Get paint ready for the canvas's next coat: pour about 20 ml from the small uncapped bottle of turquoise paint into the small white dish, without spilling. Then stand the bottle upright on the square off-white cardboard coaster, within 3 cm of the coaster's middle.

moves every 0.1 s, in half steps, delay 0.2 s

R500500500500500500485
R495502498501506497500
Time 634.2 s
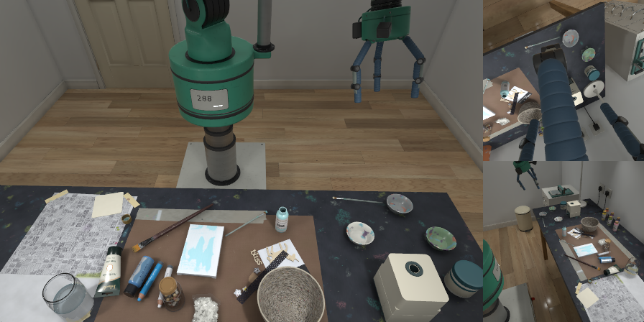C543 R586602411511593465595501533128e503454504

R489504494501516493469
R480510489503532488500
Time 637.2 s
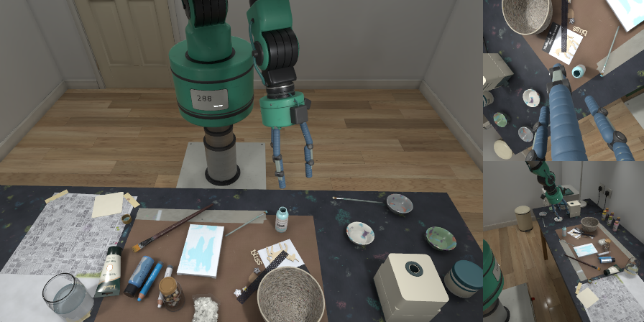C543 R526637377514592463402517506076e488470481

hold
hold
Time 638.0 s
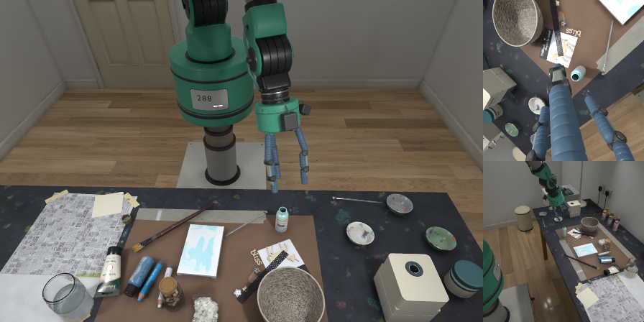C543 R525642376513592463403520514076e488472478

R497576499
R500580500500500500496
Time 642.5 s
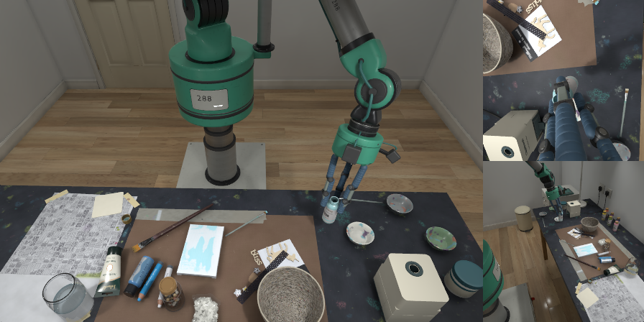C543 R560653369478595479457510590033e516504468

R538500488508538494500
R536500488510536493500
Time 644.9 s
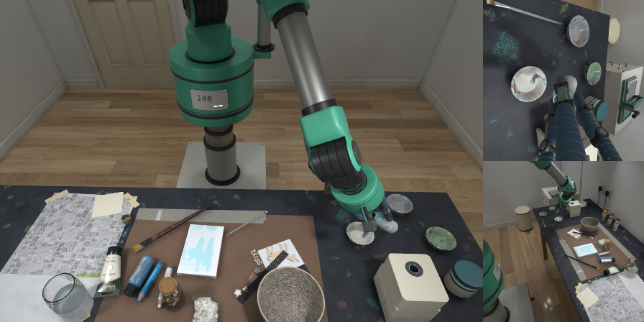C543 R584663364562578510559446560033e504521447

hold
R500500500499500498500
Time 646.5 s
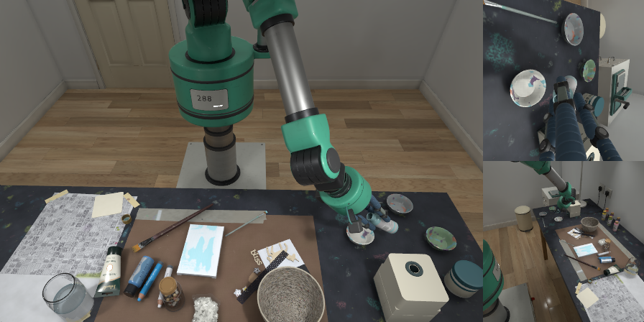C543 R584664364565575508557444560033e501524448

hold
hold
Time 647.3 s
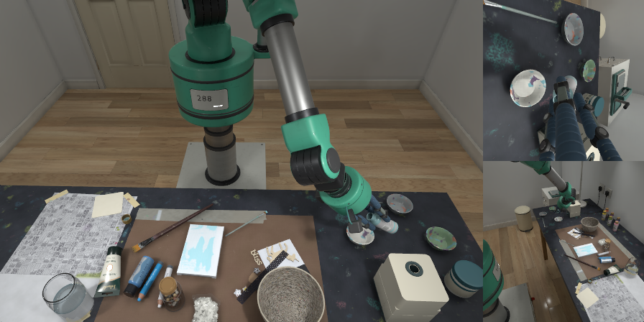C543 R584664364565575508557444560033e501524448

hold
hold
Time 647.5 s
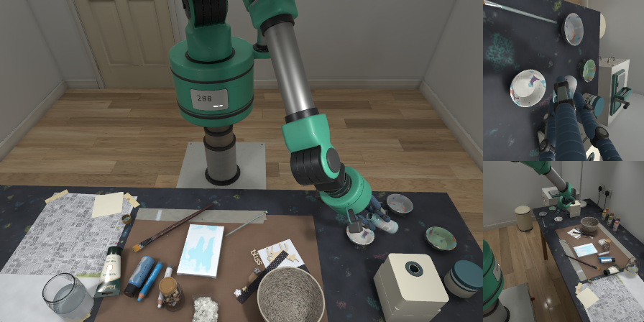C543 R584664364565575508557444560033e501524448

hold
hold
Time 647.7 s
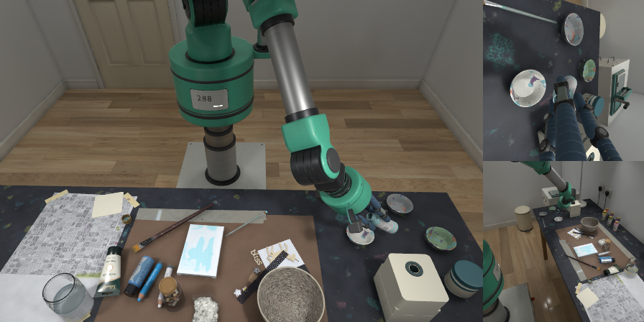C543 R584664364565575508557444560033e501524448

R498500501499500498500
R498504501499502492500
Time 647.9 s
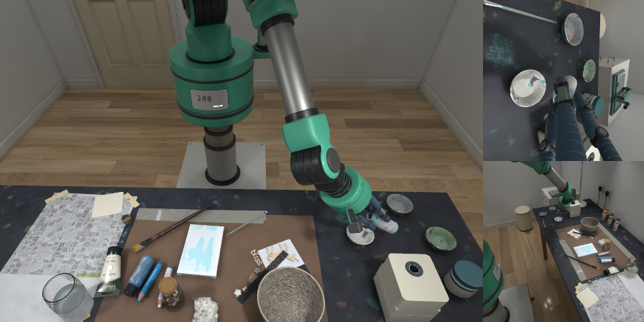C543 R584664364566575508557444560033e501524448

R500508500498502486500
R501518502498502475500
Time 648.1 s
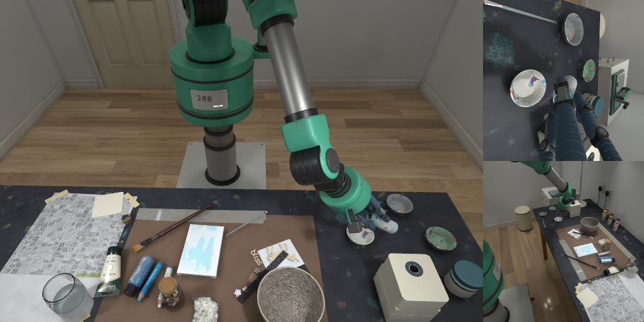C543 R584664364567574507556443560033e501524448

R499524503494502467500
R496528502494502466500
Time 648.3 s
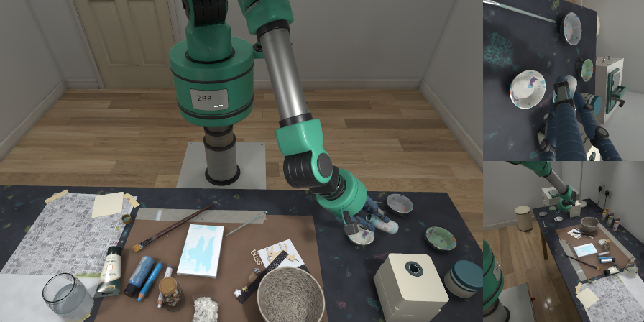C543 R584666365573568507552439560033e499528447

R497522499494502467500
R497516499497502473500
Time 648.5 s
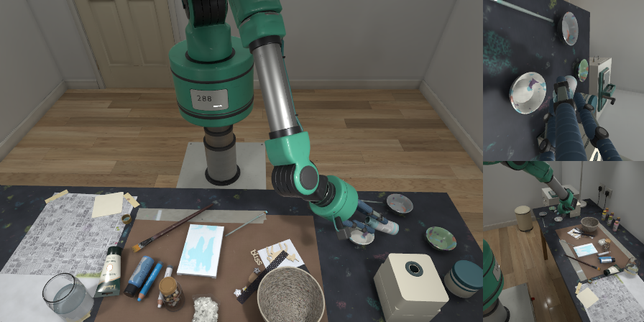C543 R584669365582556505542433561033e497534446

R496508500497502477500
R497504503498502481500
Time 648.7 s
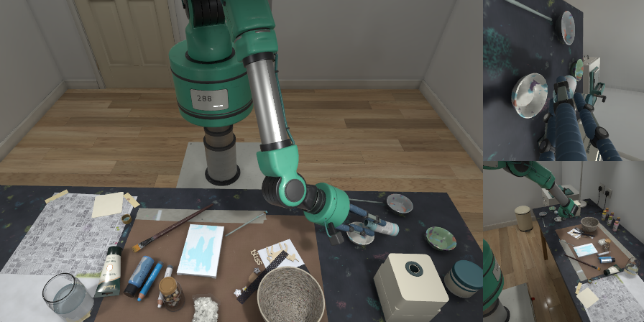C543 R584671364586550504538431562033e495540445

R498502501498500481500
R498502501497500484500
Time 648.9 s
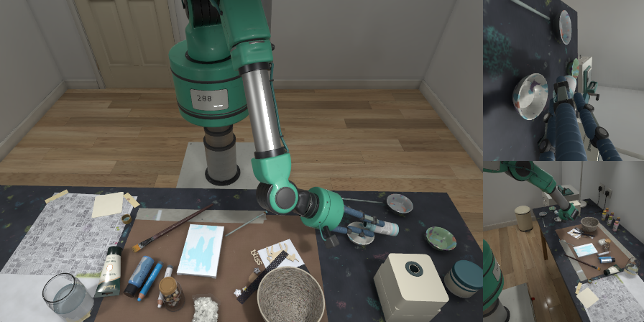C543 R583671365590543503532428562033e494543444

R498502501497500484500
R498498501499500483500
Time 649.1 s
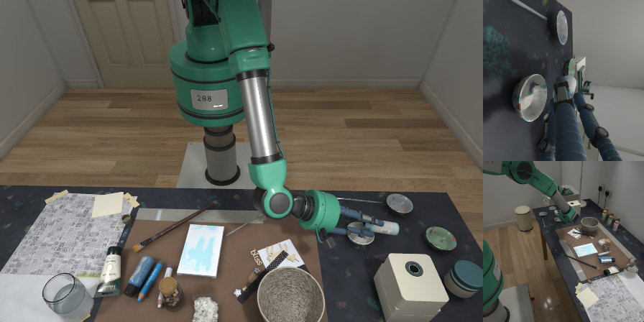C543 R583672365592539503528428563033e493546443

R498498501499500483500
R498496501496500482500
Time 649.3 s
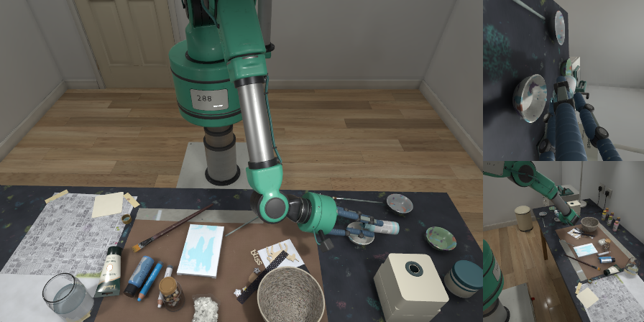C543 R583672365594533502524426563033e492549442

R496496502497502484500
R496498500500502485500
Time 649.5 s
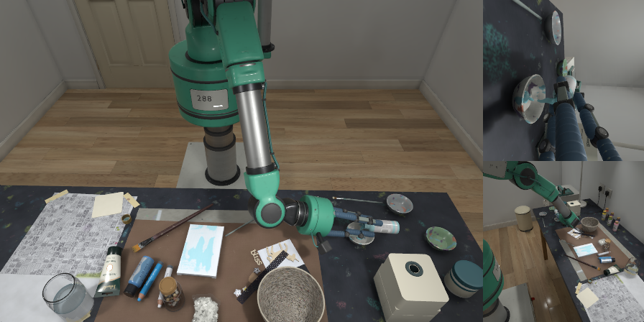C543 R583671365597525502518426564033e492552442

R497498499499500487500
R499498498499500492500
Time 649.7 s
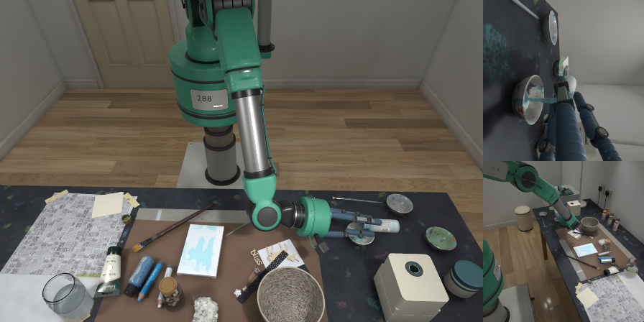C543 R582671365598521502515425564033e491555441

hold
hold
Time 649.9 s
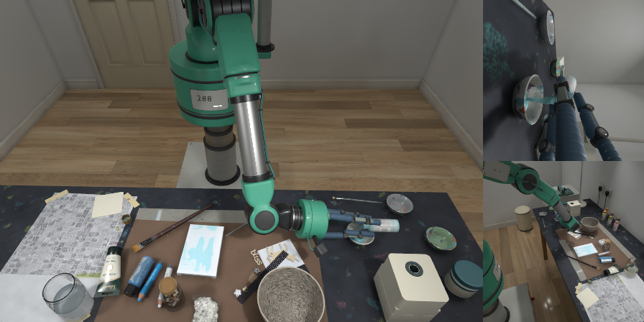C543 R582671365598518502513425564033e491557440

hold
hold
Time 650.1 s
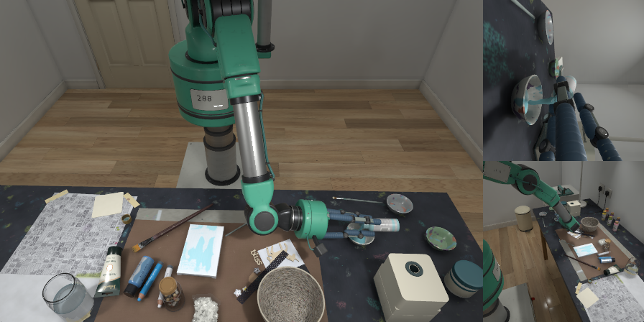C543 R582671365598518501513425564033e491557440

hold
hold
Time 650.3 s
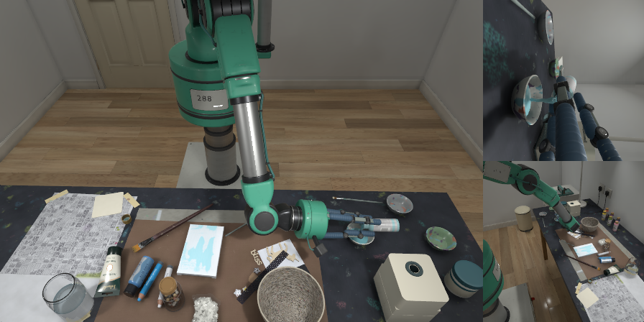C543 R582671365598518501513425564033e491557440

hold
hold
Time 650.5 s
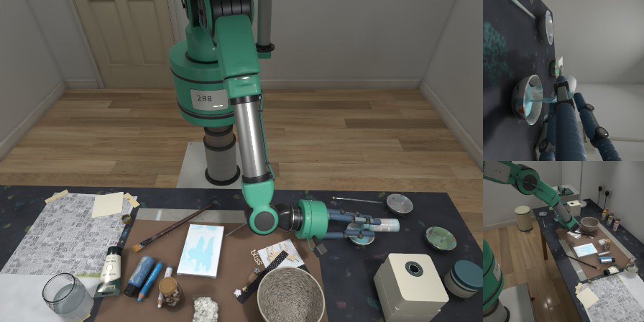C543 R582671365598518501513425564033e491557440

hold
hold
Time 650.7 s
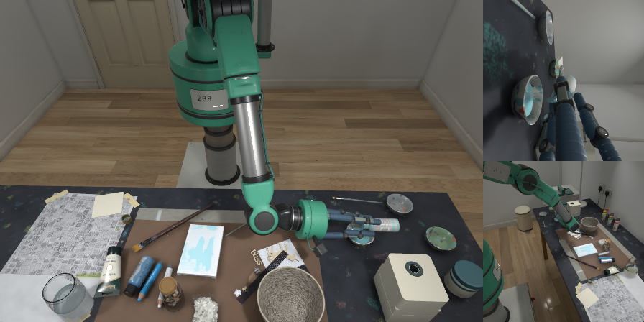C543 R582671365598518501513425564033e491557440

hold
hold
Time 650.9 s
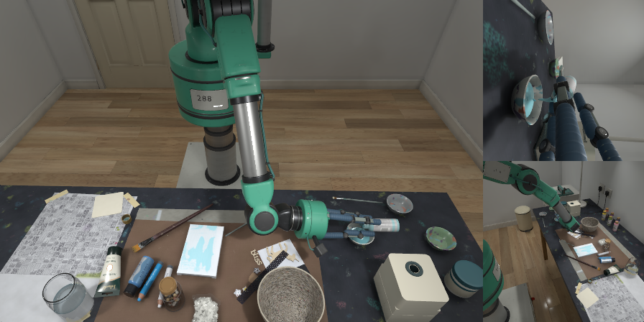C543 R582671365598518501513425564033e491557440

hold
hold
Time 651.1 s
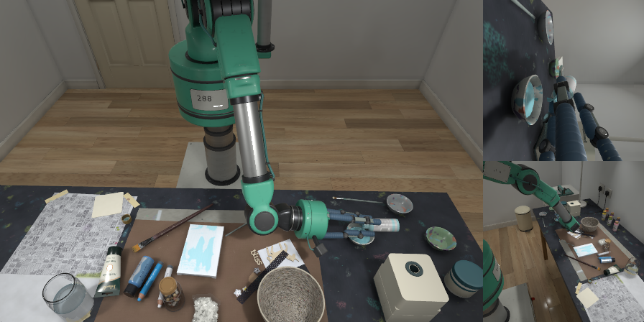C543 R582671365598518501513425564033e491557440

hold
hold
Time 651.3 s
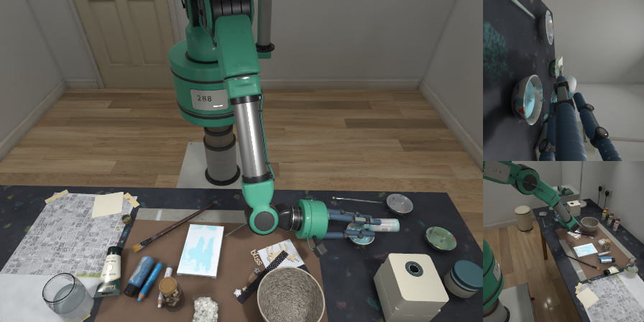C543 R582671365598518501513425564033e491557440

hold
hold
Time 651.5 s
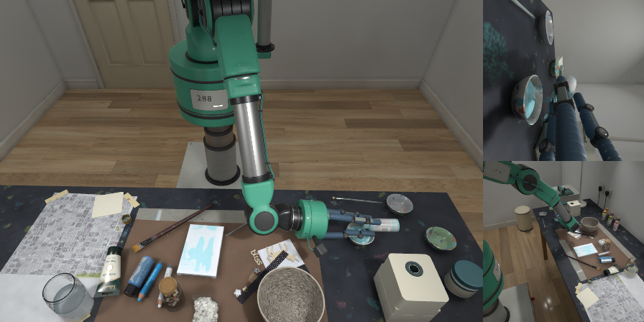C543 R582671365598518501513425564033e491557440

hold
hold
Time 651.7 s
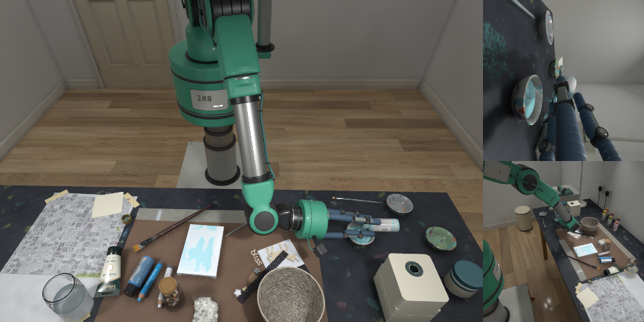C543 R582671365598518501513425564033e491557440

hold
hold
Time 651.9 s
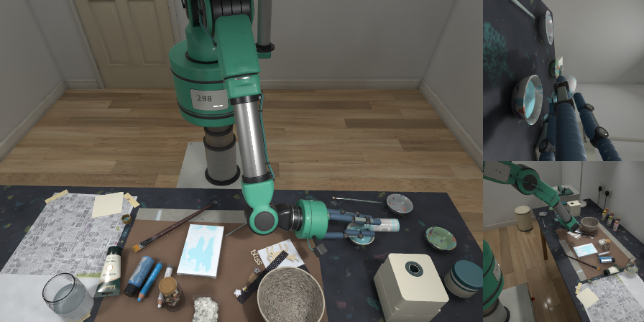C543 R582671365598518501513425564033e491557440

R501500502501500506500
R503502501502500514500
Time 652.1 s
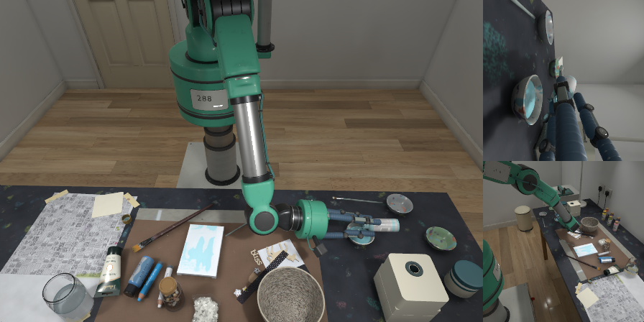C543 R582671365598519501513425564033e491557440

R504502500502498525500e503462523
R504500498504498533500
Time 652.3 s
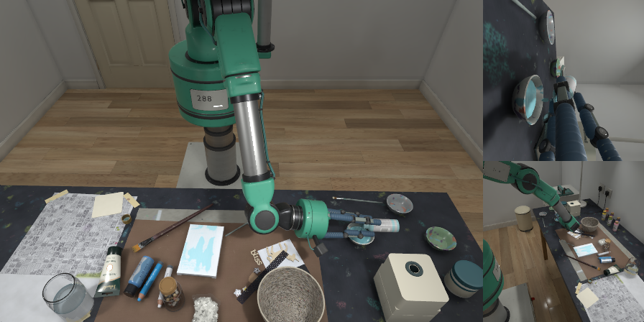C543 R583671365597525502518425564033e491554441

R504496500505500537500
R504492498504500540500
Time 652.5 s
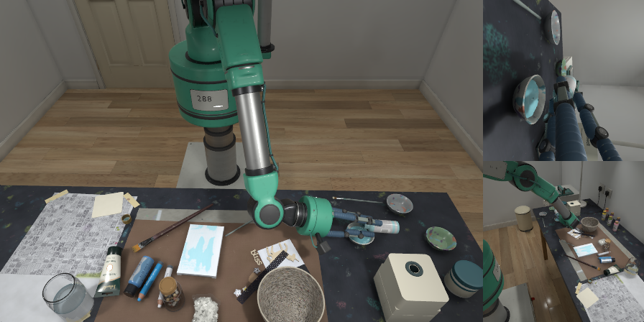C543 R583672365594534502525426563033e492550444

R504488500504498540500
R504482498504498540500
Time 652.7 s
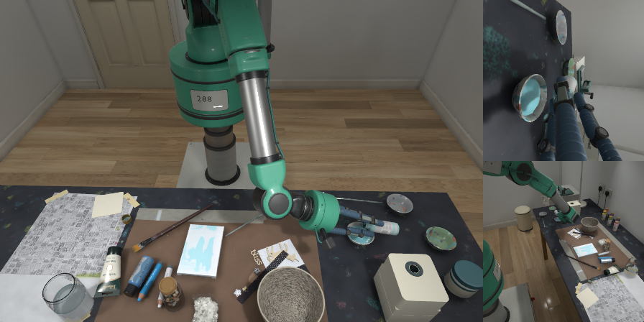C543 R584671365587550503538431561033e494542446

R504482500506498539500
R503480501506500539500e528444514
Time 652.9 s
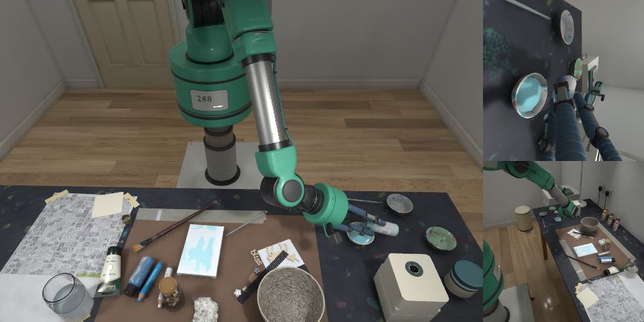C543 R584669365581559504545434561033e497535447

R501480502504498540500
R500476500503496538500
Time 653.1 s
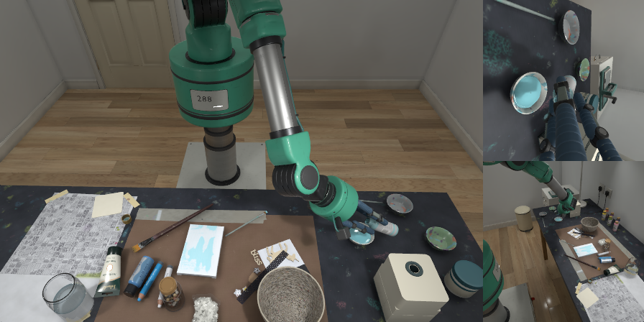C543 R584667365569572506556441559033e499529448

R495474502503494538500
R486466504503490538500
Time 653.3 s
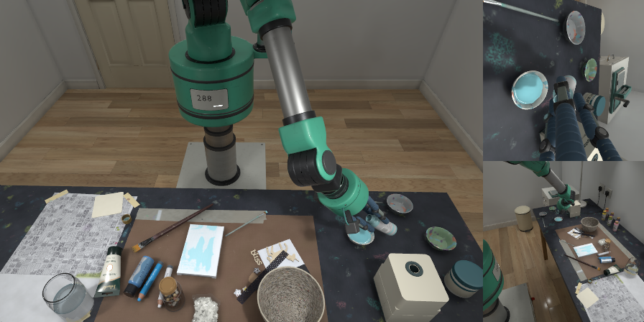C543 R584665365562579507561447559033e503523449

R477464508503488538500
R468470507503486538500
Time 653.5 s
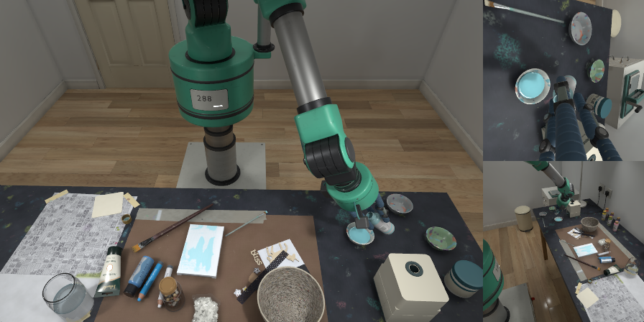C543 R583661365550586509566455561033e506518450

R459474511503486536500
R449476514501484537500
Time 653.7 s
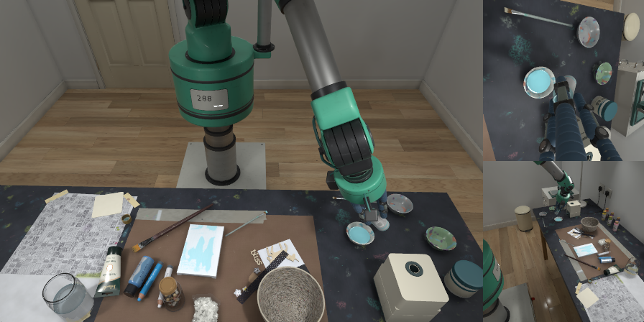C543 R578657366535593512568466565033e508514450

R436482519501482537500
R427486523500482535500
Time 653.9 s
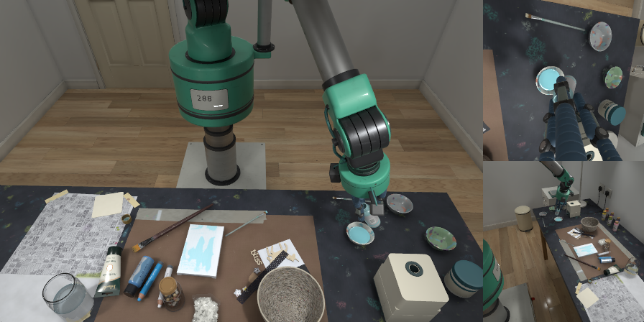C543 R574656367525596513569473567033e510511451

R413492530497482534500
R403494532497482534500
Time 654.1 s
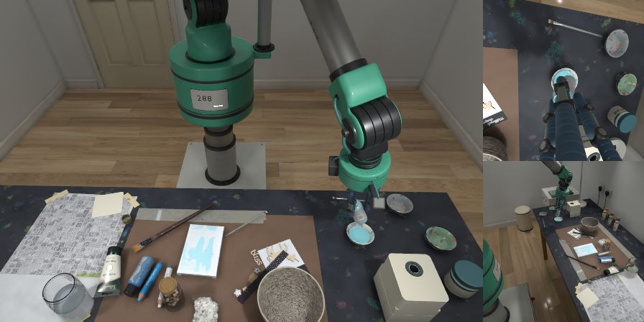C543 R566654369512598514567481572033e510508452

R394496533497480532500
R393498534498480529500
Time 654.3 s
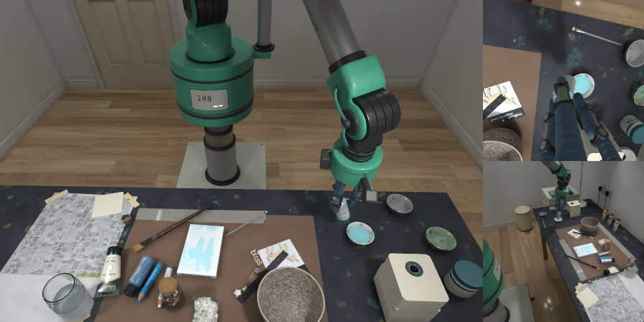C543 R553653373497599512562492578033e509504455

R391498535498482525500
R390500533496484521500
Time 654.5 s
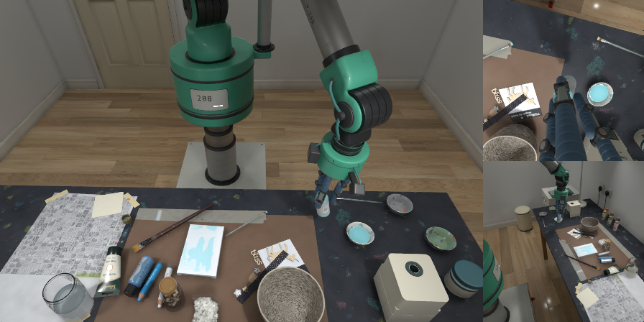C543 R542653377487599510557499582033e507501458

R390500533495484519500
R393500534497484519500
